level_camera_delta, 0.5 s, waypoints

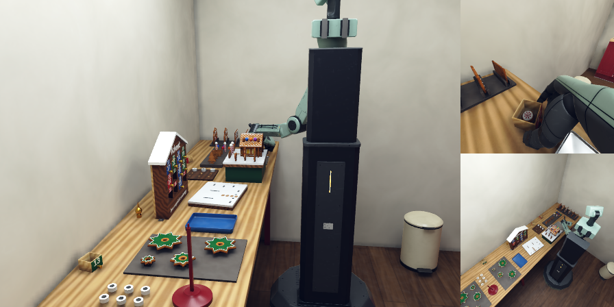R 210 728 2613, -20 82 54, 94 0 34, 47, tips 19 11 149, 19 101 150, 8 53 90, -14 48 79. Base. Camera 1611, -1 28 96, 100 2 0

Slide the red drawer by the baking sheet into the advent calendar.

R500500500500500500483t500509500i500490500m500500500r501500500 B500500500
